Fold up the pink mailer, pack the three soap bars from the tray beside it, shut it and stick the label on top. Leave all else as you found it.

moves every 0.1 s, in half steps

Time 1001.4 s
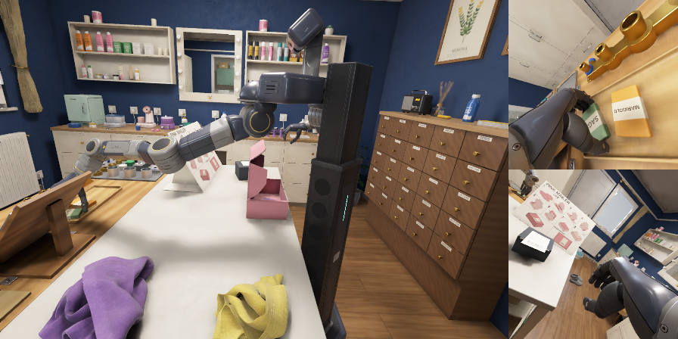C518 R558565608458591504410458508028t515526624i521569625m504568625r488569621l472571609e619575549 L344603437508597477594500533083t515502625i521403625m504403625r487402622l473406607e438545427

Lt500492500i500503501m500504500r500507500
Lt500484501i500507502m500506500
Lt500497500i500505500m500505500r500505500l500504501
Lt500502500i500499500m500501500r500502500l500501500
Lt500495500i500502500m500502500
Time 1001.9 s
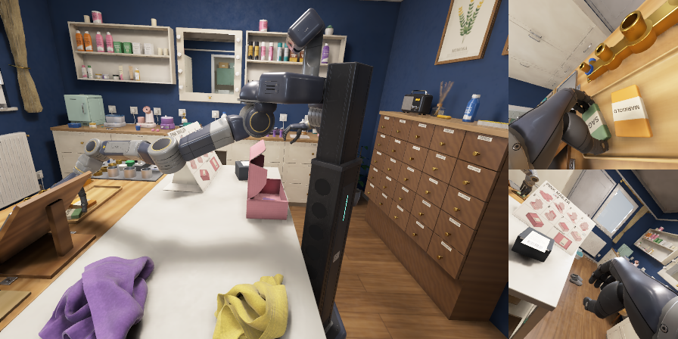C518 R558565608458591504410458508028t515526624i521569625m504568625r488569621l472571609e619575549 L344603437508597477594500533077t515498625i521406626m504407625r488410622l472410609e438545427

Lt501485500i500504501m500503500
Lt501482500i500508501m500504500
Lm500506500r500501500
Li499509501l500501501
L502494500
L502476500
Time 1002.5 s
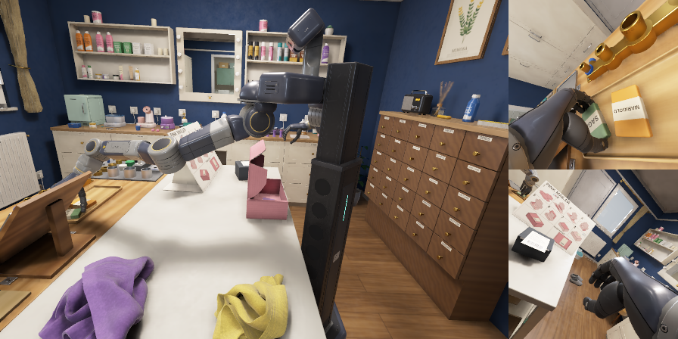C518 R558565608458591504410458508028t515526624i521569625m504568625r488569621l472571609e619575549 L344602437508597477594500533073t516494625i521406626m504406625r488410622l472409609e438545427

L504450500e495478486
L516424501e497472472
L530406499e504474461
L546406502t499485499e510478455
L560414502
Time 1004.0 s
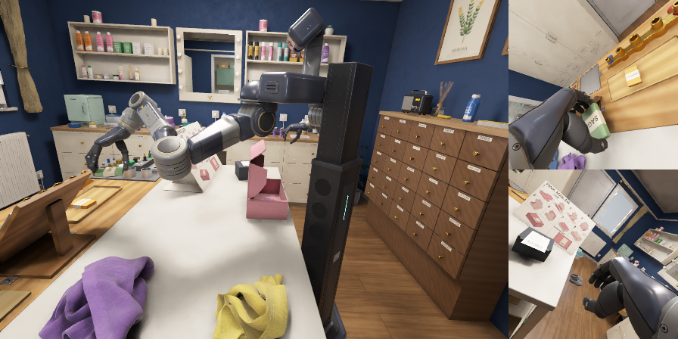C518 R558565608458591504410458508028t515526624i521569625m504568625r488569621l472571609e619575549 L385562440508597477594500533073t515494625i521406626m504406625r488411622l472410609e450540401

hold
B496498500
B489493500
B481488500
B473483500
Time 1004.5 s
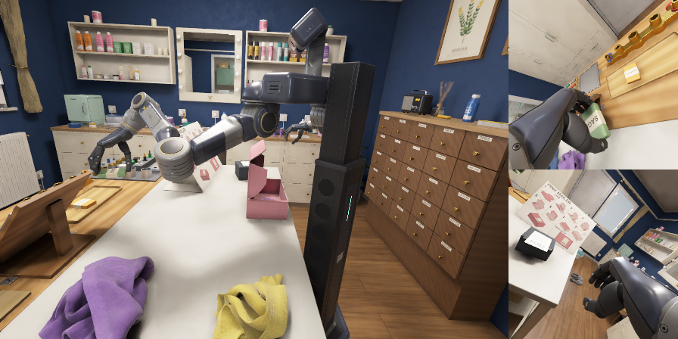C518 R562565607458591504410458508028t515526624i521569625m504568625r488569621l472571609e624575547 L389563438509597477594499533073t515494625i521406626m504406625r488411622l472410609e455540400

B466479500
B460476500
B454472500
B450469499
B446467499
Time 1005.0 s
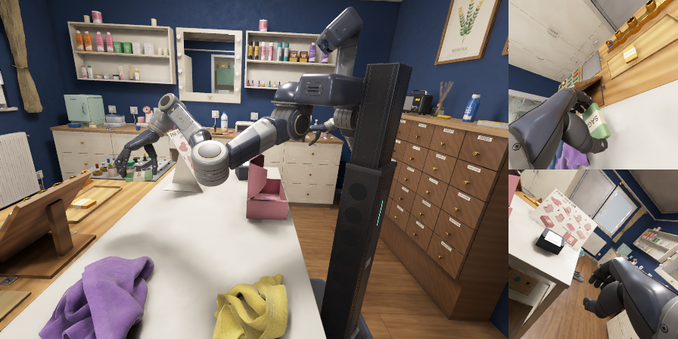C518 R588565600458591504410458508028t515526624i521569625m504568625r488569621l472571609e650575541 L416562432508597477594500533073t515494625i521406626m504406625r488411622l472410609e481540394

B443466500
B441464500
L502498498 B441464500
B441464500
B443465500
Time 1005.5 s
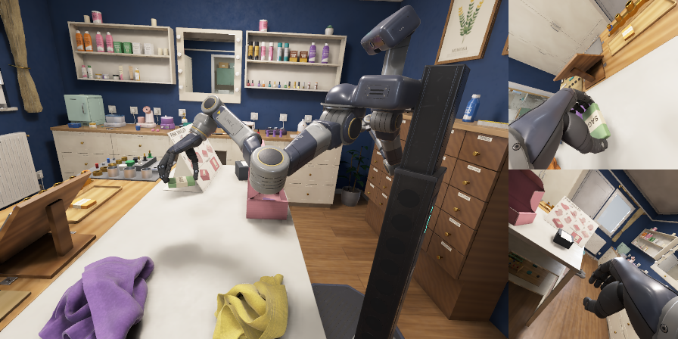C518 R621565592458591504410458508028t515526624i521569625m504568625r488569621l472571609e686575532 L448562424508597477594500533073t515494625i521406626m504406625r488411622l472410609e517540385

B445466499
B449469500
B453472500
B459475500
B465478500
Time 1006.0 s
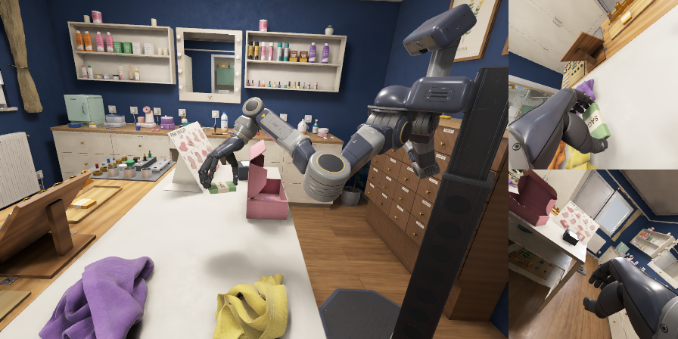C518 R656565584458591504410458509028t515526624i521569625m504568625r488569621l472571609e717575524 L483562416508597477594500533073t515494625i521406626m504406625r488411622l472410609e547540377

B472483500
B480487500
B488492500
B495497500
hold
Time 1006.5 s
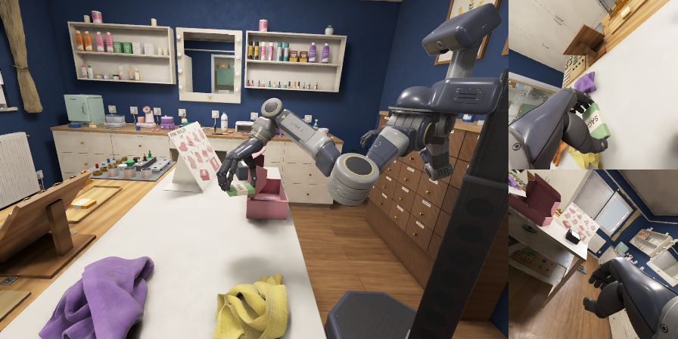C518 R667565581458591504410458509028t515526624i521569625m504568625r488569621l472571609e728575522 L494562413508597477594500533073t515494625i521406626m504406625r488411622l472410609e558540375

hold
hold
hold
hold
L529476513502516498500
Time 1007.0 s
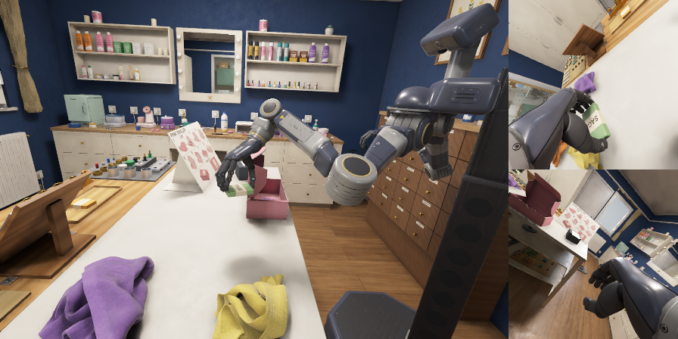C518 R666565581458591504410458509028t515526624i521569625m504568625r488569621l472571609e728575522 L494562413508597477594500533073t515494625i521406626m504406625r488411622l472410609e558540375

L555460527504530498500
L569462530504536498500
L571476528504538498500e522506478
L569488528504538498500e526510478
L567494528504538498500e525514484
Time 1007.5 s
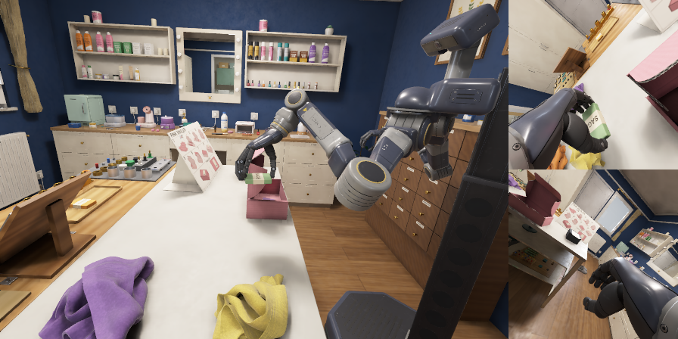C518 R667565581458591504410458509028t515526624i521569625m504568625r488569621l472571609e728575522 L510555421503598478600498501073t515494625i521406626m504406625r488411622l472410609e563541370

L565498528504538498500e523518488
L563502530504536500500e523520490
L563506534504536500500e521522492
L564508536502538500500e518522496
L560512541502538500500e514524501
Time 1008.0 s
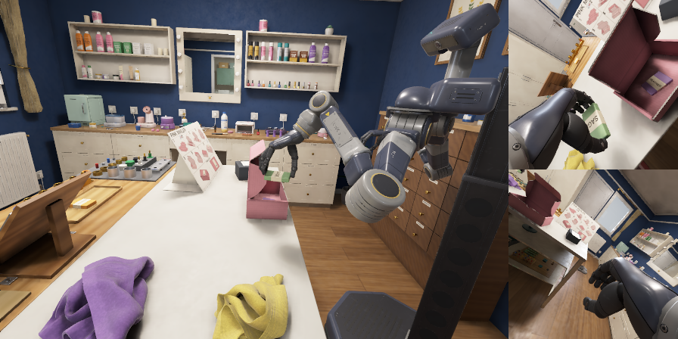C518 R666565581458591504410458509028t515526624i521569625m504568625r488569621l472571609e728575522 L525556429496598481595498470073t515494625i521406626m504406625r488411622l472410609e570547367

L557516547504536500500e511522505
L553522555502536500500
L546526564502538502500
L531532577502536502500
L514538585502534502500
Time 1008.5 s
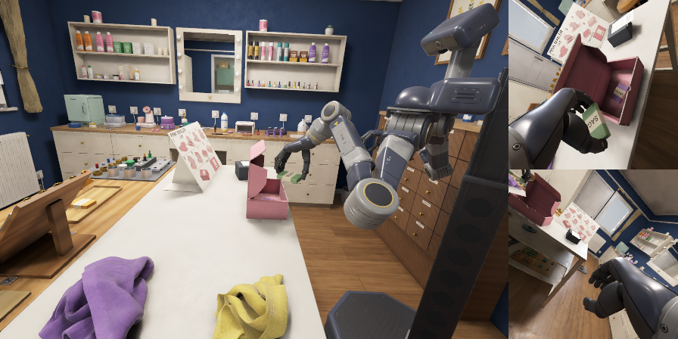C518 R666565581458591504410458509028t515526624i521569625m504568625r488569621l472571609e728575522 L539562445489598485579500439073t515494625i521406626m504406625r488411622l472410609e569553371

L490544587500532502500e469512539
L471546581498528504500e469508539
L454548572498522504500e473508539
L444552563498516504500e479510536
L440562550498512504500e489514529
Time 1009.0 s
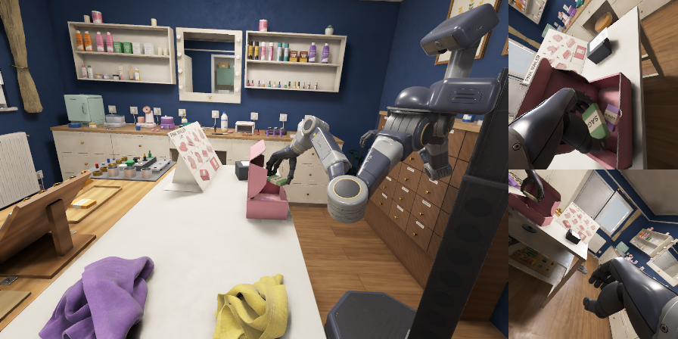C518 R666565581458591504410458509028t515526624i521569625m504568625r488569621l472571609e728575522 L532574467483598487561500421073t515494625i521406626m504406625r488411622l472410609e561556382

L445572535499508506500e500520524
L463576517498504504500e513526511
L482572504t501485500i501509501e524530500
L492558497e526526496
L496540496e520518496
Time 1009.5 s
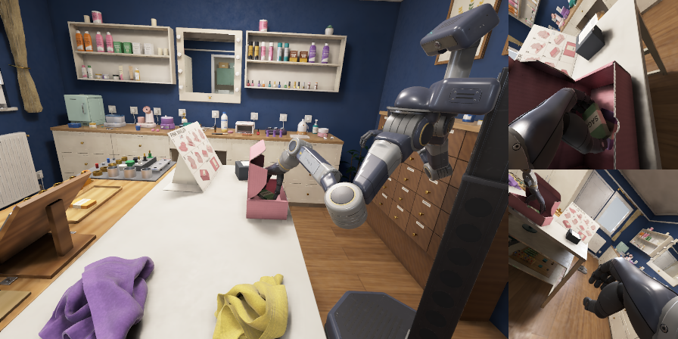C518 R666565581458591504410458509028t515526624i521569625m504568625r488569621l472571609e728575522 L522595474480597486556500417073t515494625i521406626m504406625r488411622l472410609e564562385

L500526498e512512499
L500516498
hold
hold
hold
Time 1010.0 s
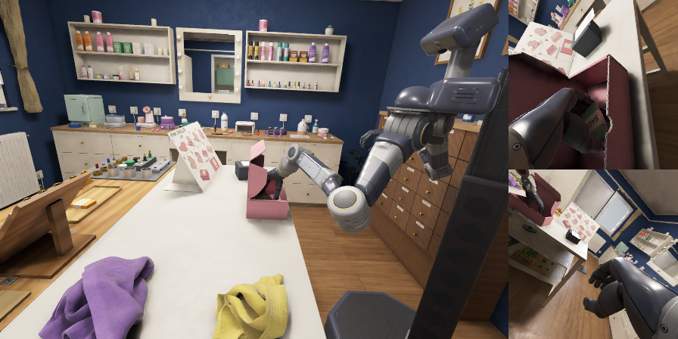C518 R666565581458591504410458509028t515526624i521569625m504568625r488569621l472571609e728575522 L521599474480597486556500417073t515494625i522406626m504406625r488411622l472410609e566564385

hold
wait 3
L500500496t501492500i500504500m500503500
Lt499500500i500501500m500501500
L502498498t500502500i500498500m500498500r500498500l500499499
Lt500503500i500497500m500497500r500497500l500497499
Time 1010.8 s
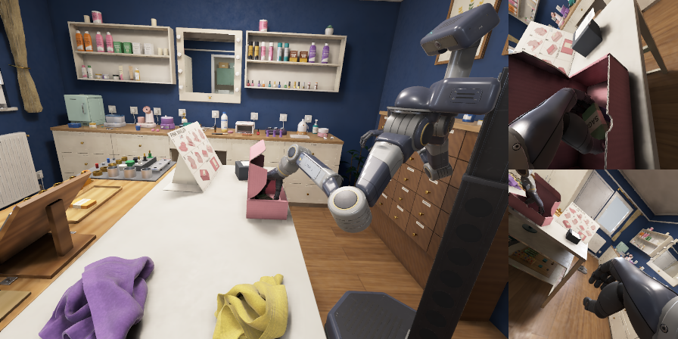C518 R666565581458591504410458509028t515526624i521569625m504568625r488569621l472571609e728575522 L521599474480597486557500418077t515497625i522404626m504405625r488410622l472409609e566564385

Lt500503500i500497501m500496500r500495500l500496498
Lt500503500i500497500r500496500
Lt500506500i500499500r500493500l500494497
Ll499493497
L500484498t500504500i500499499
